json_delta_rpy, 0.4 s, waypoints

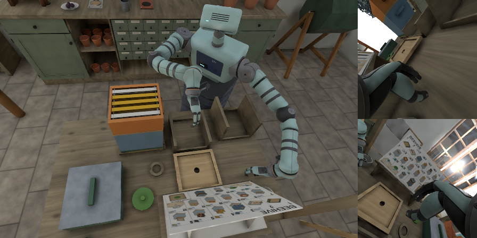R 571 174 315, 19 16 -97, 74 63 24, 32, tips 13 17 104, 20 62 105, 6 61 106. L 491 552 48, 0 0 -100, -49 87 0, 31, tips 12 -18 104, 18 -61 105, 4 -61 105. Base. Camera 1014 343 985, -50 -28 -82, -59 80 8

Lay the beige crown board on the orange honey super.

{"right": {"position": {"x": 11.6, "y": 52.8, "z": -137.5}, "rotation": {"roll": 3.2, "pitch": -3.4, "yaw": 3.5}, "thumb": {"thumb_x": 0.2, "thumb_y": -0.1, "thumb_z": 0.2}, "index": {"index_x": -0.1, "index_y": -0.6, "index_z": 0.3}, "middle": {"middle_x": 0.0, "middle_y": -0.5, "middle_z": -0.8}}, "left": {"position": {"x": 0.3, "y": -0.4, "z": -0.2}, "rotation": {"roll": 0.1, "pitch": 0.0, "yaw": 0.0}, "thumb": {"thumb_x": 0.2, "thumb_y": 0.7, "thumb_z": 0.0}}}
